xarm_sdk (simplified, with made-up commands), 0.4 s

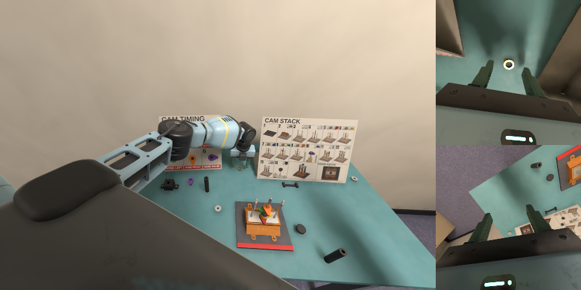R 445 -345 320, 0 0 -100, -18 98 0, 70. L 592 169 34, 0 0 -100, 42 -91 0, 59. Base. Camera 93 39 598, 68 35 -65, 46 -89 0
right.set_servo_cartesian([445.4, -345.0, 319.5, -180.0, -0.2, -169.9])
right.set_gripper_position(539)
left.set_servo_cartesian([591.9, 168.9, 34.0, 179.9, 0.1, 24.7])
left.set_gripper_position(454)
base.move(0.0, 0.0, 0.0)

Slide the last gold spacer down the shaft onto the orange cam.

right.set_servo_cartesian([445.5, -345.0, 319.4, -180.0, -0.2, -169.9])
left.set_servo_cartesian([593.0, 168.1, 21.8, 179.9, 0.1, 25.2])
left.set_gripper_position(276)
base.move(0.2, 0.0, 0.0)
